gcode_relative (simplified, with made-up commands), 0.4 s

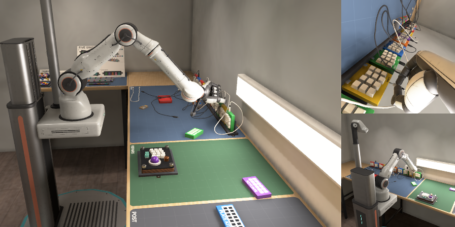R 865 84 132, 95 6 -30, -8 100 -4, 0, tips 24 55 155, 26 77 158, 9 64 88, -14 62 79, -32 60 72. Base. Camera 362 -1499 659, 11 93 -35, 99 -12 1

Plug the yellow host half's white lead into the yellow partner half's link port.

G91 G1 X1.6 Y1.7 Z0.0 A0.0 B0.0 C0.0 S0.2
